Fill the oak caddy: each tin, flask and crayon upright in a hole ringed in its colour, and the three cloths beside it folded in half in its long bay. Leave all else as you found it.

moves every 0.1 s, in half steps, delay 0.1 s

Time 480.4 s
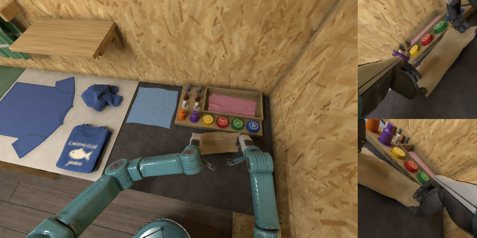C561 R561687314500600503516497599024t515526624i521565625m504566625e558657218 L512687314500600504485504401025t515474624i521434625m504433625e437659280

R504500500500498500500m500501500 L502500494500498500500t500494499i500504499m500501500
R503500502500498500500m500501500 L502500494500498500500t500501500i500499500m500499500
R502500501500496500500 L502500494t500502500m500499500
R502502501 L502502494500498500500
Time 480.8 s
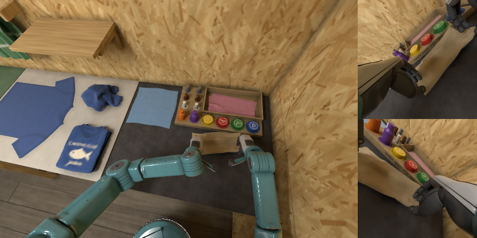C561 R561687314500600503514497599024t515528624i521566625m504567625e559657218 L512687313501600503488503401021t515471624i521436625m504434625e438659279

R503502502500498500500 L502502494500498500500
R502500501500498500500 L502502494500498500500
R502500501500496500500 L502500494500498500500
L500500496500498500500
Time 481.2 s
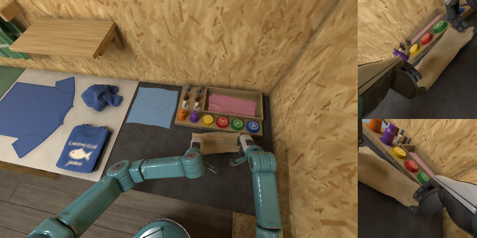C561 R562687314500600503511497599024t515528624i521566625m504567625e559656218 L513688311501600503489504401024t515473624i521434625m504433625e439660279

R502502501500498500500 L502502497500498500500
R502502501500498500500 L502502497500498500500
R502502501500498500500 L501502498500498500500
R502502501500498500500 L499502497
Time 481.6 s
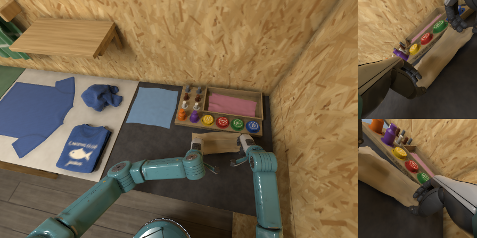C561 R562687314500600503510497599024t515528624i521566625m504567625e559656218 L513688311501600503491504400024t515473624i521434625m504433625e440660278

R500502500500498500500
hold
hold
R501508498503498499500 L500508500502498501500
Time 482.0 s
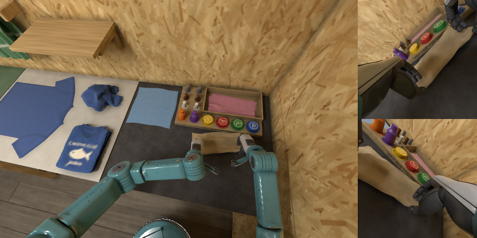C561 R562687314500600503509497600024t515528624i521566625m504567625e559656218 L513688310501600504491504400024t515473624i521434625m504433625e439660278

R499516497506498499500 L499514497504496500500
R499518497506498499500 L500514496504498500500
R499514497 L501512498504498500500
R500512500 L500510500
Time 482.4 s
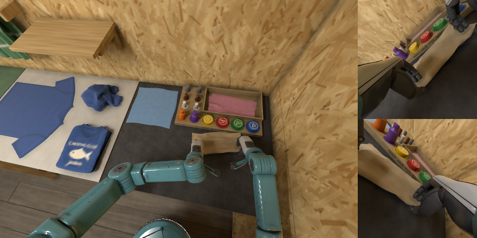C561 R562691314501600506507493600024t515528624i521566625m504567625e559659216 L513691310500600507493507400024t515473624i521434625m504433625e440661277

R500510500 L500510500
R499508502 L500508500
R500506500 L500506500
hold
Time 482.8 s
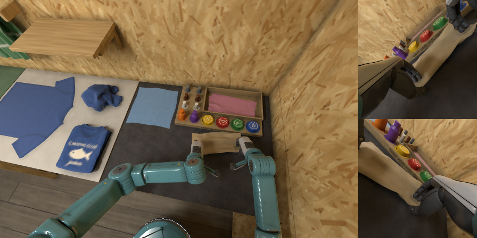C561 R562692314501600507507493600024t515528624i521566625m504567625e559659216 L513692310500600507493507400024t515472624i521434625m504433625e440662277

R500506500 Lm500501500
Lt500501501
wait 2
R500506504503500499500t500504500i500496500m500496500 L500506504503500502500t500496500i500505500m500505500
R500506507507500500500 L500506507506500502500t500495500
R500508507508500498500t500505500i500495500m500496500 L499508509507500500500i500505500m500505500
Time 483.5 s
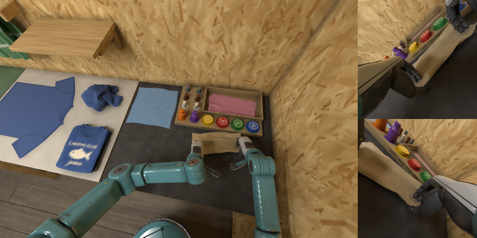C561 R562692314501600509507491599021t514527625i521563625m504564625e559659216 L513691310500600509493509401020t515473625i521438626m504437625e440662277

R502510508508500498500t501506500i500495500m500496500 L498508511507500500500t500493499i500506500m500505500
R502510508t501507499i500495500m500496500 L498510511507500500500t501491499i500505500m500505500
R502512508504500500500t501509499i500495500m500496500 L500510512507500500500i500506500m500505500
R502512508504500500500t501510499i500495500m500496500 Lt501493500i500506500m500505500
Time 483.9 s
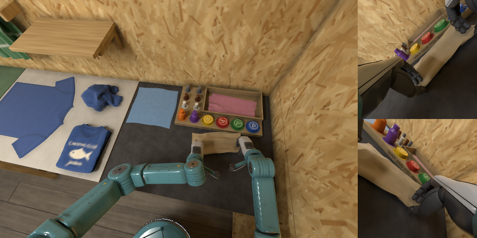C561 R562691316502599513507487599015t515529625i521558625m504559625e558660215 L513691311501599513493513401011t514469625i521444626m504443625e439662277

R501512506504500500500i500495500m500496500 L499510509504498500500t501493500i500506500m500505500
R501512506t501508499i500495500m500496500 Lt501491499i500506499m500505500
R501512506503500499500t501509499i500494499m500495500 L498512511t501489499i500506499m500505500
Ri500494499m500495500 Lt501488499m500505500
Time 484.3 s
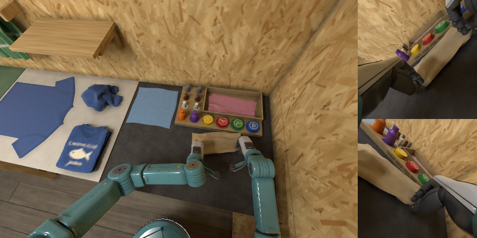C561 R562691316502599515507485599005t515533625i521552626m504554625e558661215 L513691312501599515493515401000t514465626i521451625m504449626e439662277

R501510506t500508499i500495499m500495500 L497510508t501490499i500503499m500504500
Rt500509499m500495500 Lt501489498
Rt500510499m500495500 Lt501488496i500504498m500503498
Rt501512497i499495498m500497499 Lt502477492i499510496m501507496
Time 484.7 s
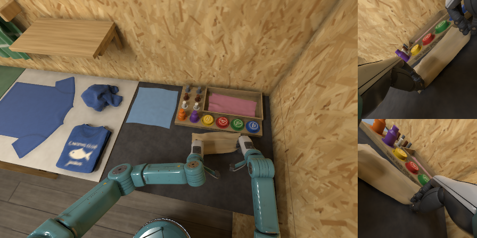C561 R562691317502599516506484599001t515534626i522549625m504550626e558661215 L513691312501599515493515401000t515463626i521453625m504451626e439662277

Rt502523492i498487495m500494496 Lt503468486i497516492m501510494
Rt504533486i497481491m501490494 Lt504466485i497516492
Rt504534485i497480490 Li496514492
hold
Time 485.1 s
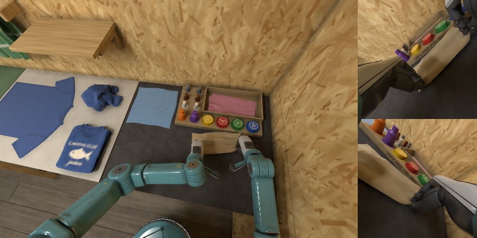C561 R562691317502599516506484599000t514536626i522548625m504549625e558661215 L513691312501599515493515401000t514462626i521456624m505452626e439662277

Li497515492
Li497515492
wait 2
R500502500 L498500503
R500494500 L499492502502500501500
R499486497 L499482502
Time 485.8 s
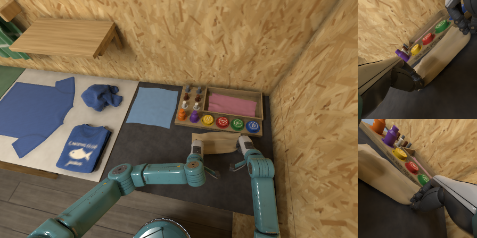C561 R562691317502599516506484599000t515536626i522548625m505549626e558661215 L513691312501599515493515401000t513458625i521455624m505454624e439662277

R498480496 L498478499
R499478497 L500478500
R502480497502502501500 L500480500502502501500e501488510
R500480496 L502480501
